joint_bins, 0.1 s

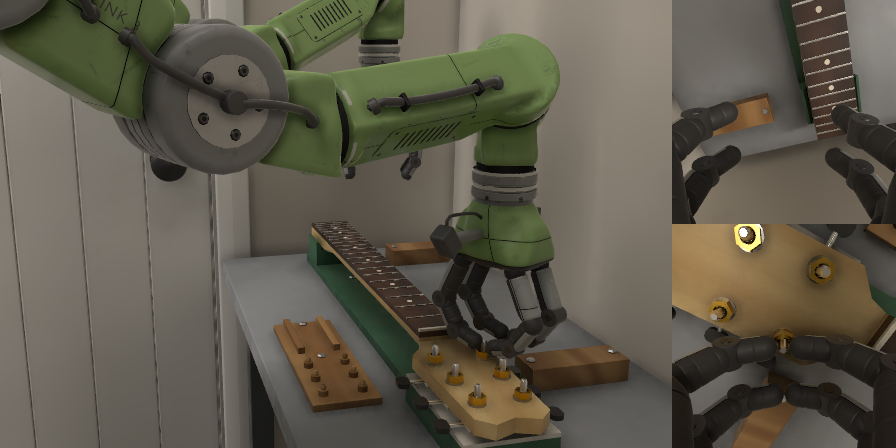R joints -23 -9 54 50 141 117 45, 475 -33 914, 0 0 -100, -48 88 0, 7, tips 19 -12 131, 18 12 131, -18 8 130, -18 -9 131. L joints 28 3 45 65 119 149 76, 482 412 1015, 0 0 -100, -97 26 0, 66, tips 19 41 146, 18 -41 146, -18 -41 146, -18 41 146. Torso joints 848. Base. Camera 159 -706 1222, 22 94 -24, 97 -23 0

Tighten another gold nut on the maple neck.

128 128 128 128 128 128 128 0 128 132 126 128 122 126 128 127 126 128 129 126 128 128 128 128 128 128 128 134 128 128 128 128 128 128 128 128 128 128 128 128 128 128 128 128
